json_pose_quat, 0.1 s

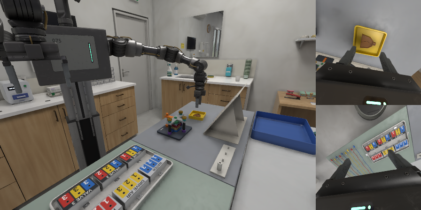R 459 -140 387, 0 0 -100, 0 100 0, 110. L 357 736 97, 0 0 -100, -40 92 0, 70. Camera 1003 -117 465, -76 55 -33, 60 80 -3
{"right": {"position": [0.459, -0.140, 0.387], "rotation": [0.000, 0.000, -1.000, 0.000], "gripper": 0.110}, "left": {"position": [0.357, 0.736, 0.097], "rotation": [0.001, -0.206, 0.979, 0.002], "gripper": 0.070}}

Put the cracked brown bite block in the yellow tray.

{"left": {"position": [0.357, 0.736, 0.116], "rotation": [0.000, -0.206, 0.979, 0.001]}}
